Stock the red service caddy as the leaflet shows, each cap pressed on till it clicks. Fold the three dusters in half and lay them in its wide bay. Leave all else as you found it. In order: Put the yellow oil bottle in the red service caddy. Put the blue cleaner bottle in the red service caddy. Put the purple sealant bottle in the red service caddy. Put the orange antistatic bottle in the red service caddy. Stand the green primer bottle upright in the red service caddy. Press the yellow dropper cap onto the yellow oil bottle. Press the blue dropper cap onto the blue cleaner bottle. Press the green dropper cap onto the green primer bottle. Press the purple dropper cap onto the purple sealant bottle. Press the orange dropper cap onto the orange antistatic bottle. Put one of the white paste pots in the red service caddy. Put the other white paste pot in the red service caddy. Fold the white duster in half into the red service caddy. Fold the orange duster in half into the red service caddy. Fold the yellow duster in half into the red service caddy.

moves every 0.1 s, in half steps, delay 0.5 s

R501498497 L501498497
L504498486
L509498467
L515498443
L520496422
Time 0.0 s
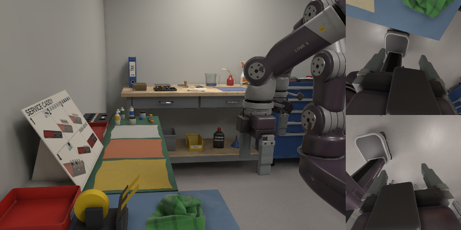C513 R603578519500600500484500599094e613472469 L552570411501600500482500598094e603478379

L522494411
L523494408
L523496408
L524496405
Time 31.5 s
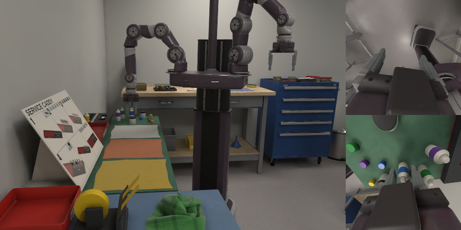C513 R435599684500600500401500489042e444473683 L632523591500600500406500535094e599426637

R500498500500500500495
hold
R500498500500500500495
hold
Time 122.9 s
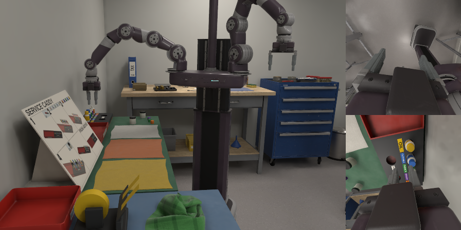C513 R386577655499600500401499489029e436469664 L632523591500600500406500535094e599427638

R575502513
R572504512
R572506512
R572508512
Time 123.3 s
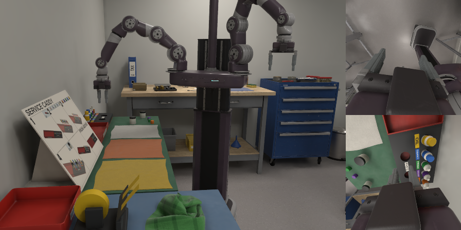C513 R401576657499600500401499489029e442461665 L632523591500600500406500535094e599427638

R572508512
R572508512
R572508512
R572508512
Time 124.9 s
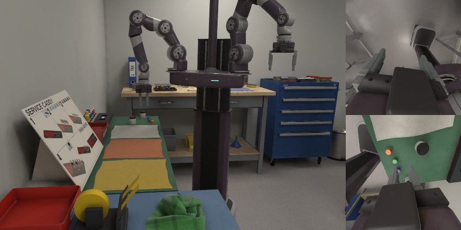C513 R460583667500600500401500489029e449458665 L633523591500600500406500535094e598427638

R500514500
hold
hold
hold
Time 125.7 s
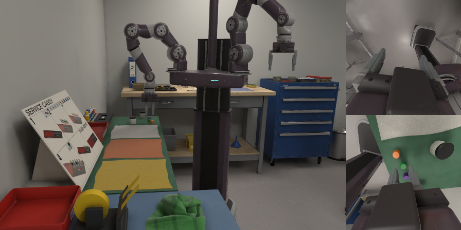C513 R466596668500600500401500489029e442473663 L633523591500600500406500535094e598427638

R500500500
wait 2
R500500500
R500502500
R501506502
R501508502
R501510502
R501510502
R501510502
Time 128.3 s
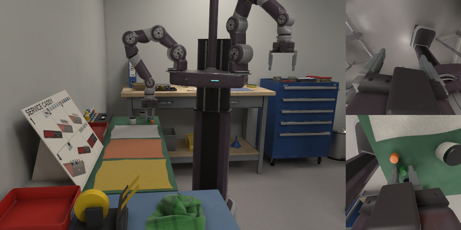C513 R465606668500600500401500489029e439484663 L632523591500600500406500535094e598427638

hold
R503500501500500500471
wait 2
R500498500
hold
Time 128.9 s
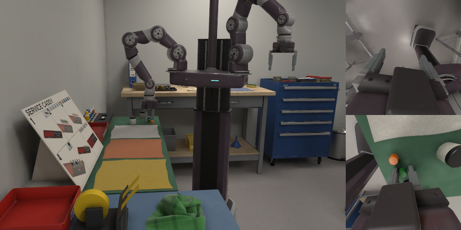C513 R465607668500600500401500489029e439485663 L632523591500600500406500535094e598427638

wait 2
R502482499
R502464499
R500444500
R498432501
R489432500
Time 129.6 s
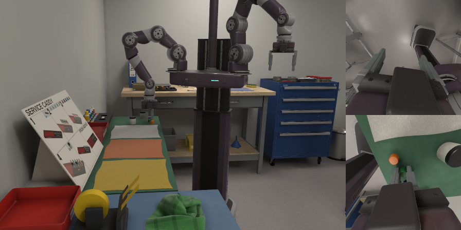C513 R465607668500600500401500489020e439485663 L632523591500600500406500535094e598427638

R478444499
R460458500
R444470497
R431478498
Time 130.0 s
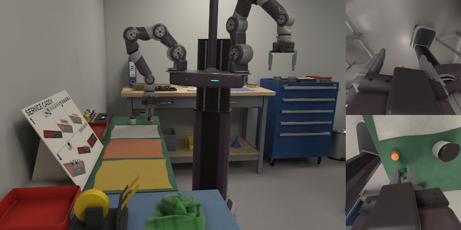C513 R465597668500600500401500489020e442473664 L632523591500600500406500535094e598427638

R427482497
R427482497
R427482497
R428484496
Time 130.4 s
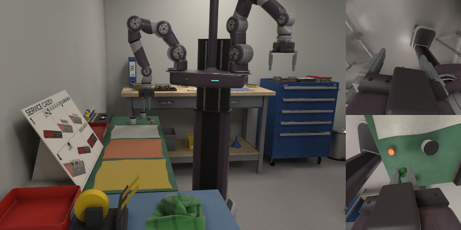C513 R458587668500600500401500489020e447461666 L633523591500600500406500535094e598427638

R428484496
R427482497
R425482498
R427482497501500502500
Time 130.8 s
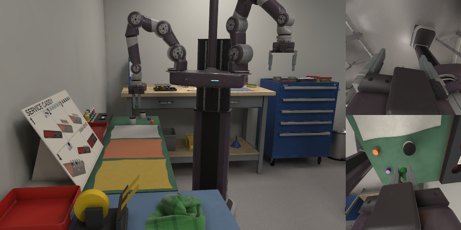C513 R442584667500600500401500489020e447456668 L632523591500600500406500535094e599427638

R428482496
R427484497
R427486497
R427490497
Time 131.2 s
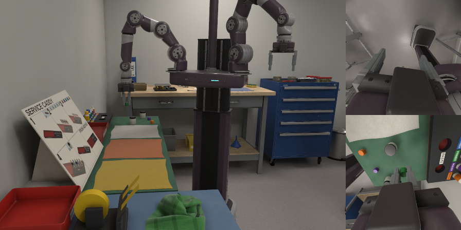C513 R427580667500600500401500489020e446456669 L632523591500600500406500535094e599427638

R427494497
R425498498
R427500497
R427500497
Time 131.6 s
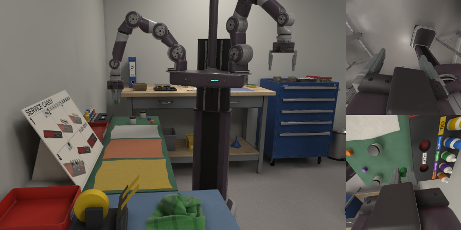C513 R411577666500600500401500489020e443458670 L632523591500600500406500535094e599427638

R427498497
R425498498
R428502496
R442516498
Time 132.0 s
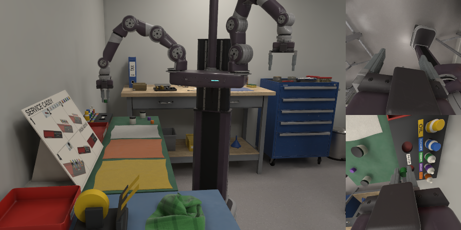C513 R395577665500600500401500489020e438464670 L632523591500600500406500535094e599427638

R459530498
R478534499
R496528499
hold
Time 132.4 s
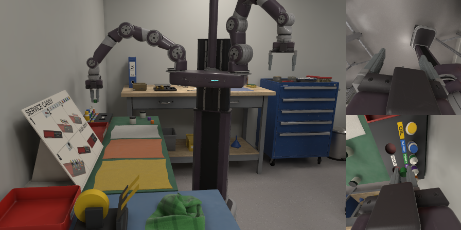C513 R380577665500600500401500489020e433474670 L632523591500600500406500535094e599427638

R504502501
hold
hold
hold
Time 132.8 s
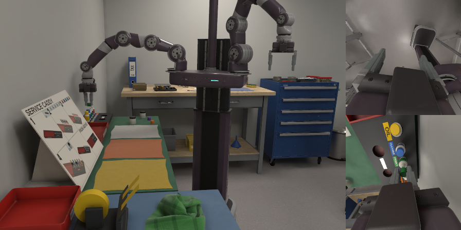C513 R374583665500600500401500489020e429484670 L632523591500600500406500535094e599427638

hold
hold
hold
R504496499
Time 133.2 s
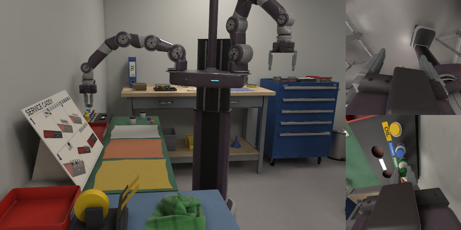C513 R374584665500600500401500489020e429484670 L632523591500600500406500535094e599427638

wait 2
R503498501
R503500501
hold
R504502501
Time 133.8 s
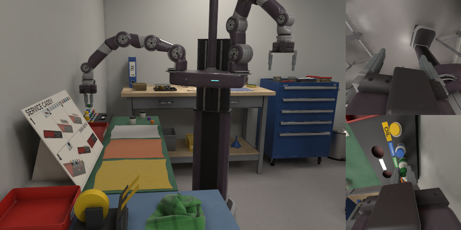C513 R374584665500600500401500489020e429484670 L632523591500600500406500535094e598427638

R504504501
R504506501
R502508499
R502508499
R502506499
R502504499500502500500
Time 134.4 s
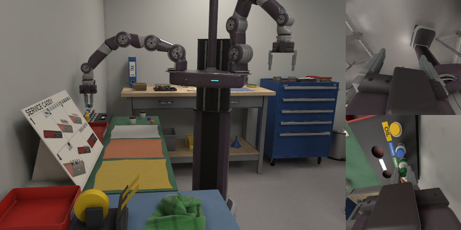C513 R374585665500600500401500489020e429484670 L632523591500600500406500535094e598427638

R503506501
R503506501500500500500
R503506501
R502506499
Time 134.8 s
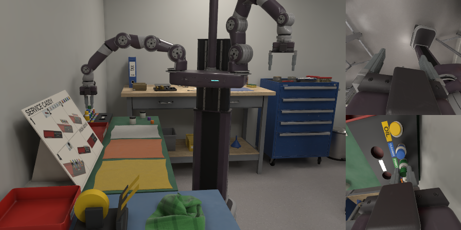C513 R374587665500600500401500489020e429486670 L632523591500600500406500535094e598427638

R502506499
R502506499
R504508501
R502498499
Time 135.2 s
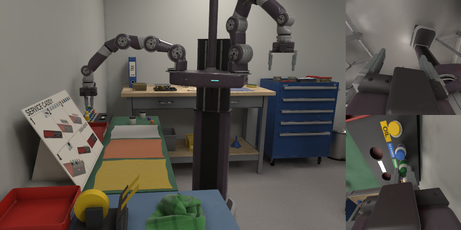C513 R374588665500600500401500489020e429487670 L632523591500600500406500535094e598427638

hold
hold
R503498501
hold
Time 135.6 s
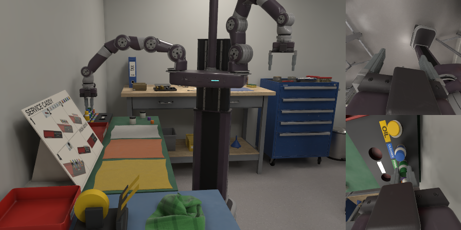C513 R374589665500600500401500489020e428488670 L632523591500600500406500535094e598427638

hold
R502498499500500500510
R502498499500500500508
hold
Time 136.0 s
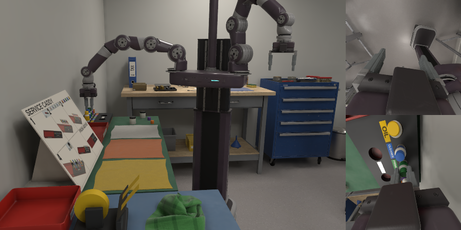C513 R374589665500600500401500489020e429488670 L632523591500600500406500535094e598427638

R502492499
R504484499
R504478499
R504474501
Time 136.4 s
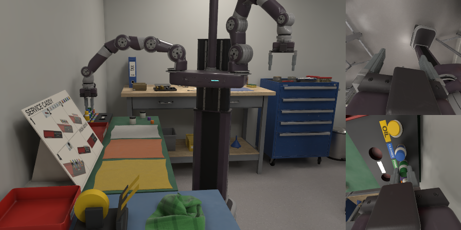C513 R374589665500600500401500489030e429488670 L632523591500600500406500535094e598427638

R503478501
R500484500
R502492499
hold
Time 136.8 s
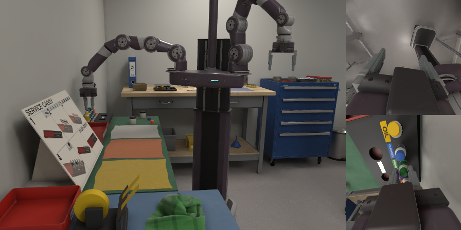C513 R374588665500600500401500489028e429486670 L632523591500600500406500535094e599427638

hold
R503498501500500500472
hold
hold
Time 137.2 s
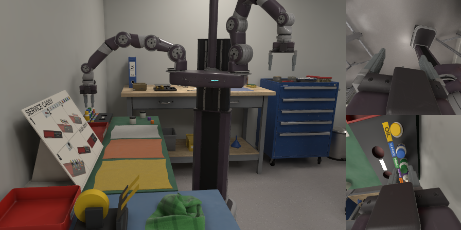C513 R374584665500600500401500489028e429484670 L632523591500600500406500535094e598427638

hold
hold
hold
R502500499
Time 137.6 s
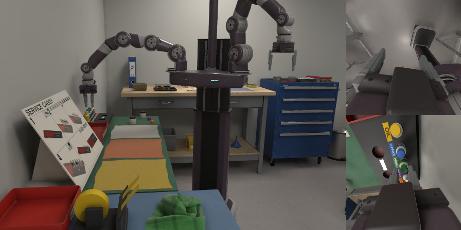C513 R374584665500600500401500489000e429484670 L632523591500600500406500535094e598427638

R502506499
R502510499
R503512501
R503512501
R503518501
R503524501
R503526501
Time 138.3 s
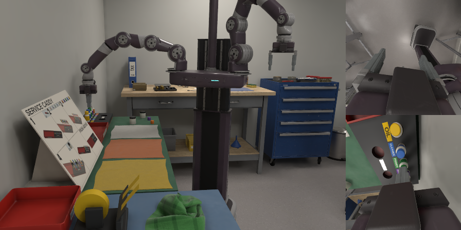C513 R374585665500600500401500489000e429485670 L632523591500600500406500535094e598427638

R503530501
hold
R503530501
hold
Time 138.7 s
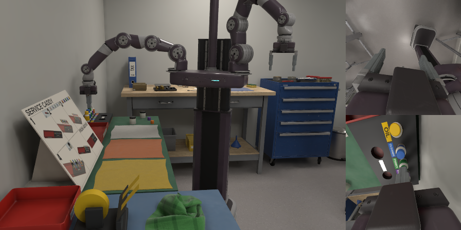C513 R374586665499600500401499489000e429486670 L633523591500600500406500535094e599427638

hold
R498502501
R503498501
R500490500
